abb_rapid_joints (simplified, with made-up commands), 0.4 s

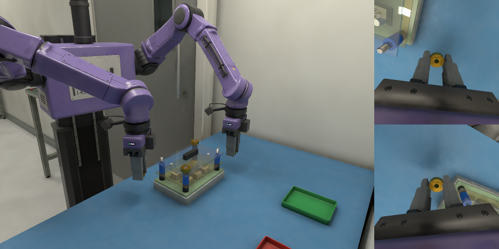R joints 117 17 52 94 -42 -73 39, 502 -56 85, 0 0 -100, -67 74 0, 27. L joints 132 9 6 86 0 -55 41, 568 264 76, 0 0 -100, -32 95 0, 27. Torso joints 688. Base. Camera 1050 -369 457, -70 62 -35, 66 75 1
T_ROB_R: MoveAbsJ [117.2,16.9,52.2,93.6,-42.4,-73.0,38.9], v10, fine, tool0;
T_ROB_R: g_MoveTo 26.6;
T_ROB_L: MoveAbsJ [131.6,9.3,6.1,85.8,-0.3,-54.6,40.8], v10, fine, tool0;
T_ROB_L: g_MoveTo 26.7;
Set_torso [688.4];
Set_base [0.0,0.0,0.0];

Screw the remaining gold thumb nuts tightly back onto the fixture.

T_ROB_R: MoveAbsJ [112.8,19.8,63.3,92.1,-43.5,-85.3,-2.6], v150, fine, tool0;
T_ROB_R: g_MoveTo 0.0;
T_ROB_L: MoveAbsJ [138.1,0.8,2.4,85.6,13.8,-61.7,70.7], v150, fine, tool0;
T_ROB_L: g_MoveTo 0.0;
